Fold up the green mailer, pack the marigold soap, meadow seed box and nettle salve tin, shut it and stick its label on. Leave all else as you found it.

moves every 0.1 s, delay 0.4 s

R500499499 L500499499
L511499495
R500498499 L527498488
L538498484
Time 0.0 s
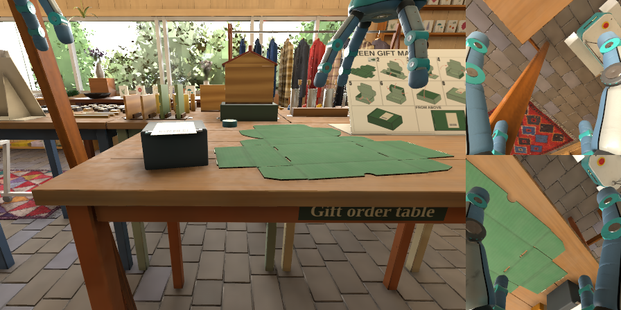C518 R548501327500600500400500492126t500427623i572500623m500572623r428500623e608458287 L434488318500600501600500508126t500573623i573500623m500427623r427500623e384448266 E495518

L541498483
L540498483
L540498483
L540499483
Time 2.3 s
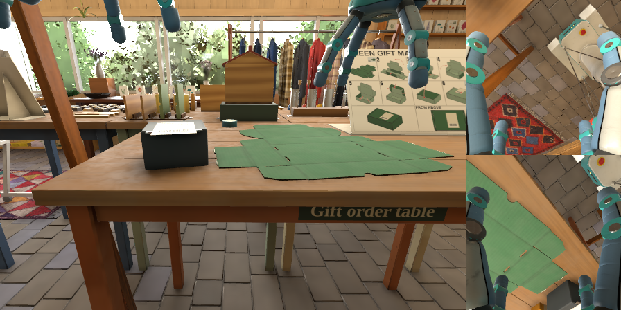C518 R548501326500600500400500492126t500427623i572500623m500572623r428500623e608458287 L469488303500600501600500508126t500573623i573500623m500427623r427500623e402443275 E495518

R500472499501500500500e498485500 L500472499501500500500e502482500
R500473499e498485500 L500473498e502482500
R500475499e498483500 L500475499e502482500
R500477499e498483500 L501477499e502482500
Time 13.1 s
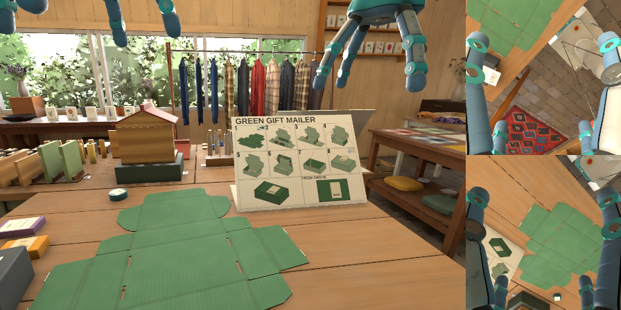C518 R548502327500600500400500492126t500427623i572500623m500572623r428500623e604474289 L469489304500600501600500508126t500573623i573500623m500427623r427500623e403453276 E495518

E520587
E517578
E511550
hold
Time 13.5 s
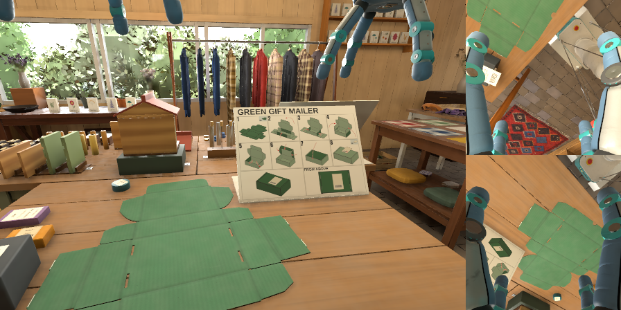C522 R550500326500600500400500493126t500427623i572500623m500572623r428500623e605472287 L470487304500600501600500507126t500573623i573500623m500427623r427500623e404452277 E495521

hold
hold
hold
hold
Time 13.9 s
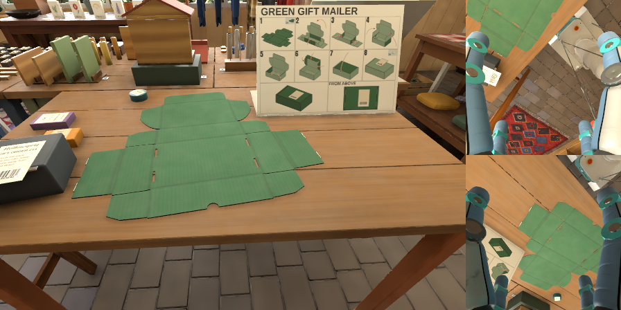C541 R558491324500600500400500501126t500427623i572500623m500572623r428500623e610463281 L476478308500600501600500499126t500573623i573500623m500427623r427500623e409442286 E500540

hold
B501500501
B505500507
B509500514
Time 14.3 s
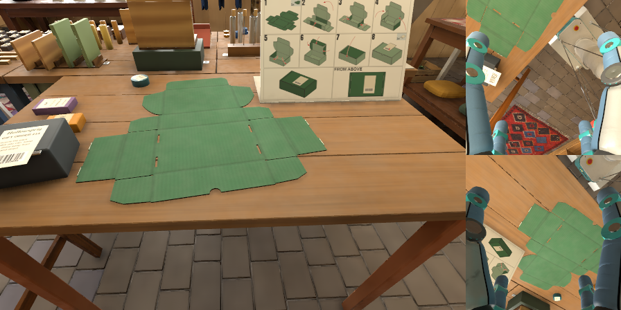C543 R558490324500600500400500501126t500427623i572500623m500572623r428500623e610462280 L477477308500600501600500499126t500573623i573500623m500427623r427500623e409442287 E500542

B509501512
hold
hold
hold
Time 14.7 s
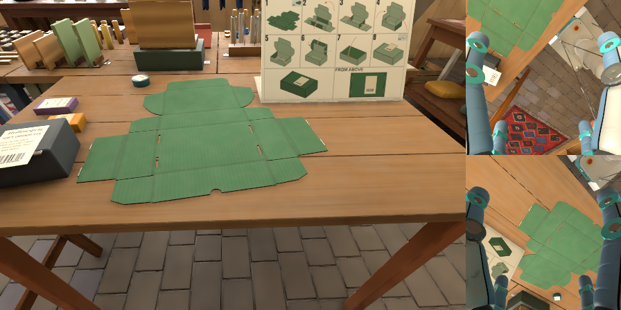C543 R558490324500600501400500501126t500427623i572500623m500572623r428500623e610462280 L477477308500600501600500499126t500573623i573500623m500427623r427500623e409442287 E500542

hold
hold
hold
hold
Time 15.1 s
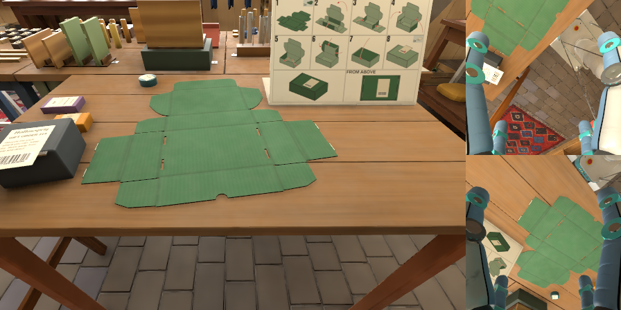C543 R558490324500600500400500501126t500427623i572500623m500572623r428500623e610462280 L477477308500600501600500499126t500573623i573500623m500427623r427500623e409442287 E500542

hold
hold
hold
B500500500
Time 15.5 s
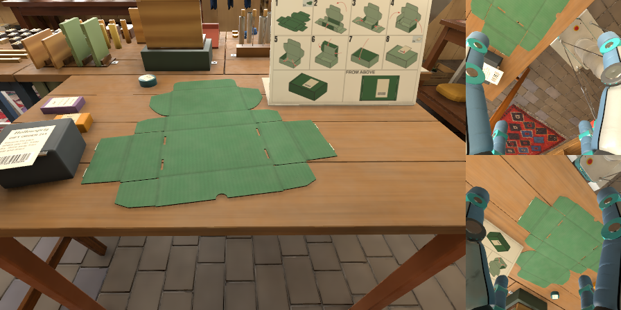C543 R558490324500600500400500501126t500427623i572500623m500572623r428500623e610462280 L477477308500600501600500499126t500573623i573500623m500427623r427500623e409442286 E500542

L501499498500500499500
L502499498500499497500
L503499499501498495500
L505499500501497494500e493498497
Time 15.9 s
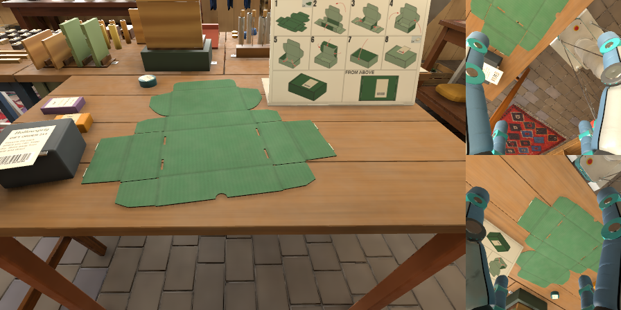C543 R558490324500600500400500501126t500427623i572500623m500572623r428500623e610462280 L477477308500600501600500499126t500573623i573500623m500427623r427500623e409442287 E500542

L507498500500496492500e493495496
L508497500500495490500e490498496
L509496500501495487500e489500496
L510495501501494485500e486500494
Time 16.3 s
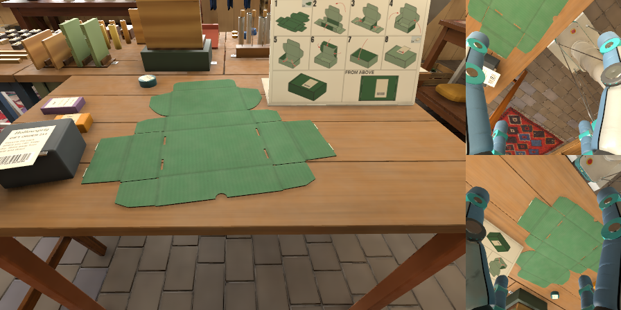C543 R558490324500600500400500501126t500427623i572500623m500572623r428500623e610462280 L478477308504600501600496500126t500573623i573500623m500427623r427500623e408442287 E500542

L511494501500493484500e484500493
L513492501500492482500e485499493
L513489501500491480500e484499492
L512486501499490479500e481500490
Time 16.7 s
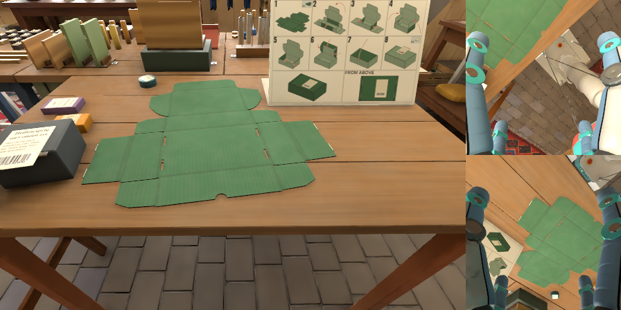C543 R558490324500600500400500501126t500427623i572500623m500572623r428500623e610462280 L482477309519598503598481506126t500573623i573500623m500427623r427500623e404441285 E500542

L516488504498493477500e485506494
L526495510497499474500e493518502
L531501516498502471500e499528508
L530503523499501470500e500534509
